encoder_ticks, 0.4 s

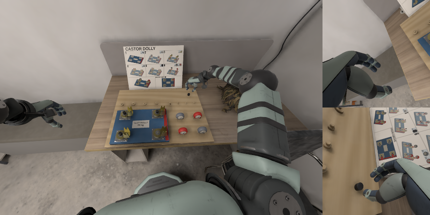R joints 113 32 8 56 -19 -39 -56, 639 -347 65, 0 0 -100, 76 64 0, 28, tips 12 20 104, 20 60 105, 5 60 105, -9 34 56. L joints 168 59 44 130 76 -7 -18, 417 302 251, 0 0 -100, -98 -18 0, 45, tips 12 -10 105, 19 -68 105, 5 -68 106, -8 -34 55. Torso joints 617. Base. Camera 127 -17 593, 60 -14 -79, -22 -97 0
3336,2413,2140,2687,1833,1605,1414,28,12,20,104,20,60,105,5,60,105,-9,34,56,3961,2725,2550,3531,2914,1971,1841,45,12,-10,105,19,-68,105,5,-68,106,-8,-34,55,617,0,0,2048

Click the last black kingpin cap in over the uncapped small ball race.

3333,2412,2140,2690,1833,1611,1413,27,13,21,104,20,60,105,5,60,106,-9,34,55,3960,2724,2550,3531,2914,1971,1841,45,12,-10,104,20,-68,105,5,-68,106,-8,-34,55,617,0,0,2048
